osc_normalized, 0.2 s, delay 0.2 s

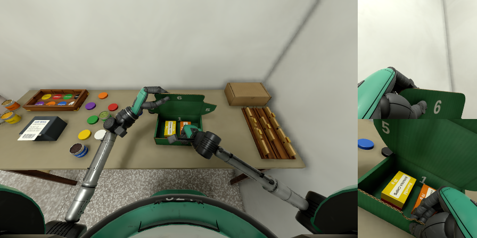R 360 -18 843, 1 27 -96, 100 0 1, 0, tips 16 43 123, 21 55 125, 4 55 124, -13 55 121, -27 53 110. L 456 49 1024, 29 -93 -21, -55 2 -83, 0, tips 20 -45 122, 21 -60 127, 4 -51 125, -13 -48 120, -28 -50 109. Base. Head 0 49. Camera 105 1 1346, 60 0 -80, 0 -100 0

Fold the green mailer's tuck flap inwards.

[0.000, 0.000, 0.000, 0.000, 0.000, 0.000, 1.00, 0.000, 0.000, 0.000, 0.000, 0.000, 0.000, 0.000, 0.000, 0.000, 0.000, 0.000, 0.000, 0.000, 0.000, 0.000, -0.012, 0.000, -0.044, -0.008, -0.219, -0.001, 1.00, -0.006, 0.006, 0.002, 0.000, 0.000, 0.000, 0.000, 0.000, 0.000, 0.000, 0.000, 0.000, 0.000, 0.000, 0.000, 0.000, 0.000, 0.000, 0.000, 0.000]
